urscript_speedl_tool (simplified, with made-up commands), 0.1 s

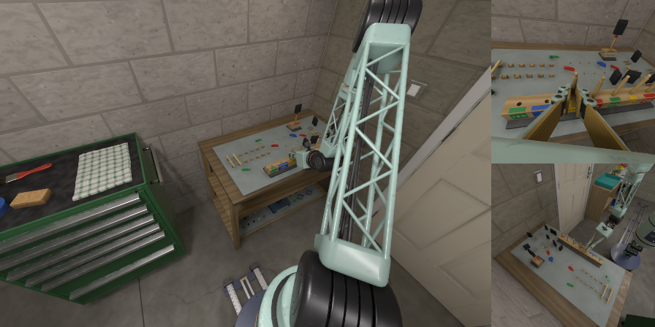R 287 749 849, -20 57 80, 97 0 24, 9. Base. Camera 860, 0 70 72, 100 0 0

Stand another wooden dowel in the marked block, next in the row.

speedl(in_tool([-0.040, 0.002, 0.029, 0.00, 0.00, 0.00]), a=5)
rq_move(255)
set_base([0.000, 0.000, 0.00])
